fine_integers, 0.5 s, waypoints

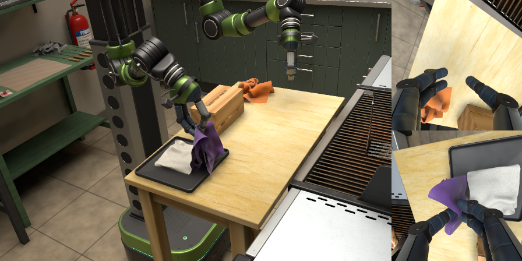R 497 -404 121, 24 0 -97, -97 0 -24, 0, tips 0 -7 145, 12 8 146, -12 6 146. L 586 44 107, 6 -11 -99, 35 -93 13, 30, tips 0 24 145, 12 -23 146, -12 -23 146. Base. Camera 1063 -1187 687, -51 70 -51, 84 53 -11
49746,-40368,12134,-20958,20877,-2613,0,0,-651,14453,1152,752,14645,-1151,583,14614,58569,4445,10651,29719,5391,615,2992,0,2394,14520,1152,-2317,14635,-1151,-2299,14648,0,0,0

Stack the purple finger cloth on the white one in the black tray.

42844,-40291,7135,-20570,20460,-3357,0,0,878,13666,1152,-488,14091,-1151,-633,14076,58554,4462,10662,29713,5390,614,3005,0,2375,14520,1151,-2283,14632,-1151,-2276,14652,0,14,1
